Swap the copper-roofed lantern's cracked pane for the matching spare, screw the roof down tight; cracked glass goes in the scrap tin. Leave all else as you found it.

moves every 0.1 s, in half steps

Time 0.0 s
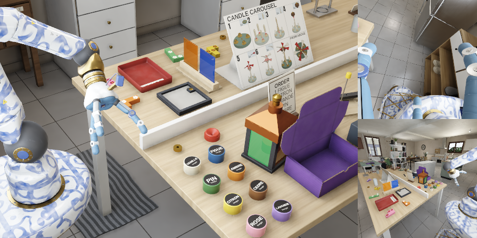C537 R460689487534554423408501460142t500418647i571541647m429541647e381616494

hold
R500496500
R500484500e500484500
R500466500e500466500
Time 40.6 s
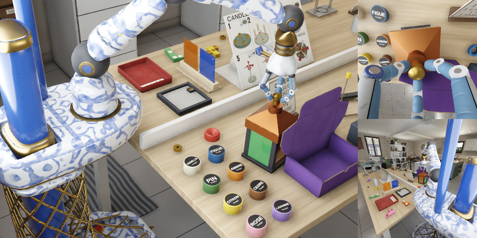C537 R578697550500600500600500509029t500478646i520511646m481512646e499615553

R500500498500606500500
R498498500500608500500t500499500i502501500m499500500
R498498500500606500500t500498500e501500514
R500500500500606500500t500498501m498500501
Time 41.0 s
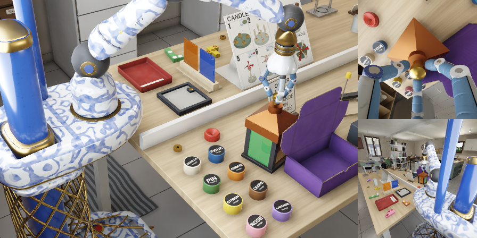C537 R578697550500600500577500436032t500477646i521512646m480512646e499615557

R500500498500606500500t500498501
R500500500500606500500
R500500500500606498500
R500500500500606498500i500501501
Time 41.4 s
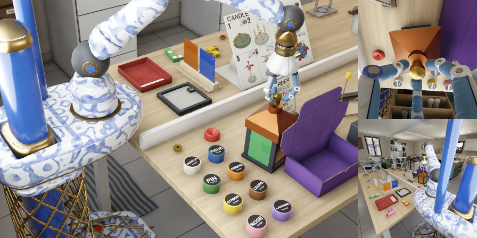C537 R578697550500600500508500400034t500475647i522512646m479512647e500616561

R498498500500606500500
R498498500500604500500
R500498500500606500500
R500500500500606500500
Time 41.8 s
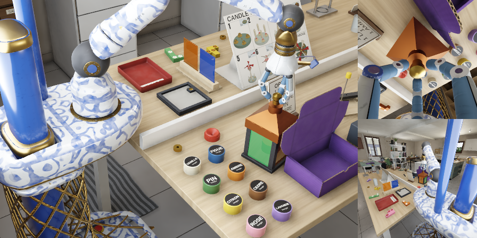C537 R578697550500600501436500423034t500475647i522513647m479512647e500617566

R500500500500606500500
R500500500500604500500
R500498500498594500500
R500500500498576500500
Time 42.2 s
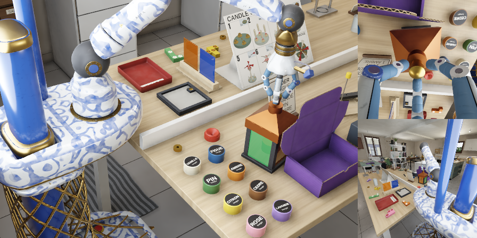C537 R578697550500600500401500484034t500475647i522513647m479512647e501619571

R500500500500546498500
R500500498500518498500
R500498500500504500500
hold
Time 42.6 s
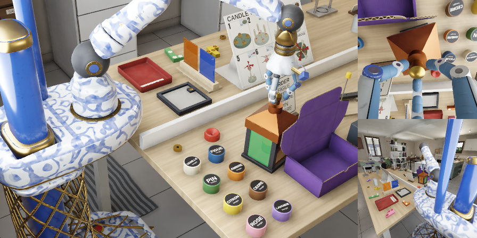C537 R578697550500600500400500499034t500475647i522513647m479512647e501619572

hold
Rt500502500i498498500m501499500
Rt500505500i495497500m504498500
hold
Rt500505500i495497500m504498500
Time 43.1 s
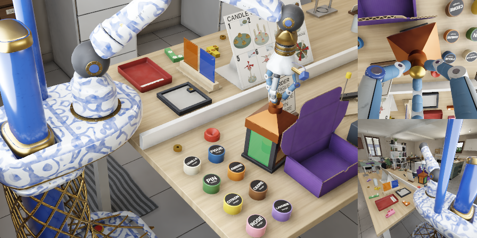C537 R578697550500600500400500499027t500479647i518511647m481511647e501619572

Rt500501500i495497500m504498500
Rt500503499i495497498m504498499
Rt500513494i483490490m516491491
Rt500523487i472484480m527485481
R500500500500498500500t500526484i468482475m531482476
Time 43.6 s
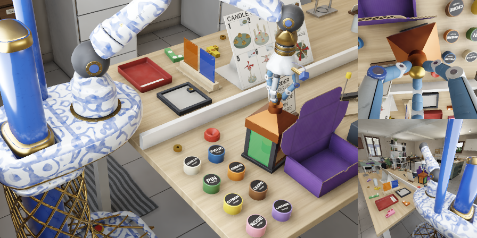C537 R578697550500600500400500499022t500481646i516509647m484510646e501619572

R500498500500478500500t500525485i469482476m530482477
R500498500500450500500m530482478
R500498500500422500500
R500498500500402500500t500524486i470481477
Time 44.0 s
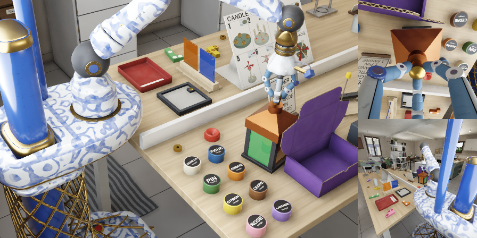C537 R578697550500600500406500466021t500482646i515510646m484509646e501618570

R500498500500392500500
R498498500500392502500
R498498502500390502500
R500500502500390500500
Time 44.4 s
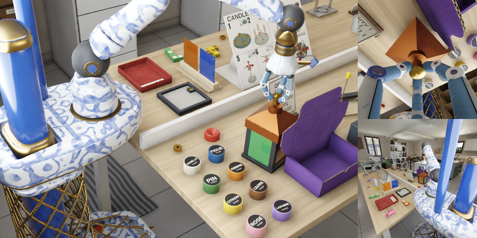C537 R578697550500600500459500409021t500482646i516510646m484510646e500617565

R500500500500392500500
R498500500500390500500
R500500500500390502500
R500500500500390502500
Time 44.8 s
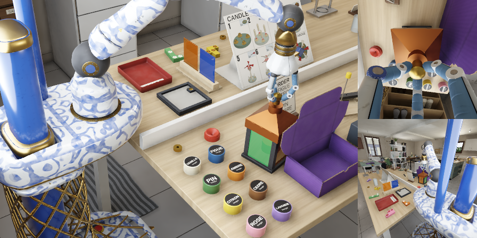C537 R578697550500600500538500407021t500482646i515510646m484510646e499616561

R500500502500392502500
R498500502500390500500
R500500500502390500500
R500500500500392502500
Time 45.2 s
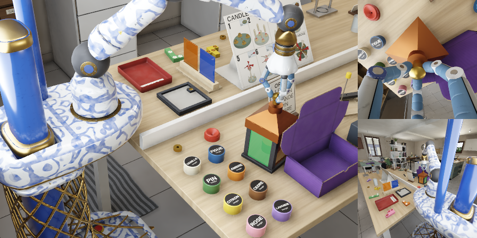C537 R578697550500600500593500463021t500482645i515510646m484510646e499615556

R500500502500392502500i471480477
R500500502500390500500
R500500502500390500500e499500472
R500500502500390500500
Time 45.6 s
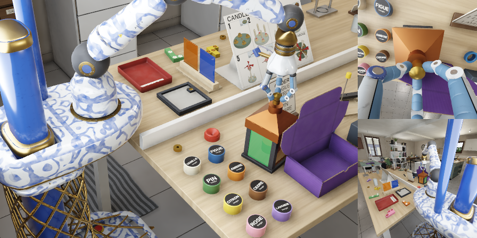C537 R578697550500600500591500542021t500481646i515510646m483509646e499615552

R500500502500390500500
R500500502500390500500
R500500502500390500500
R500500502500390500500
